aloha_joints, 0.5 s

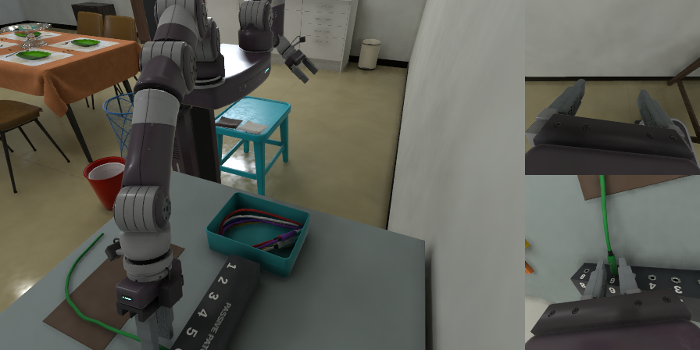R joints 67 62 37 25 1 33 -69, 301 -756 52, 15 -34 -93, 0 94 -34, 24. L joints 96 41 31 112 83 52 -12, 208 462 101, 79 -4 -61, -14 -98 -11, 94. Torso joints 749. Base. Camera 552 -912 559, -31 74 -59, 92 39 0
[1.670, 0.711, 0.536, 1.949, 1.457, 0.903, -0.205, 1.00, 1.172, 1.083, 0.650, 0.444, 0.014, 0.583, -1.212, 0.26, 0.749, 0.000, 0.000, 0.000]

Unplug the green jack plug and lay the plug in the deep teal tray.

[1.670, 0.711, 0.536, 1.949, 1.458, 0.903, -0.206, 1.00, 1.172, 1.223, 0.558, 0.381, 0.013, 0.595, -1.210, 0.26, 0.749, 0.000, 0.000, 0.000]
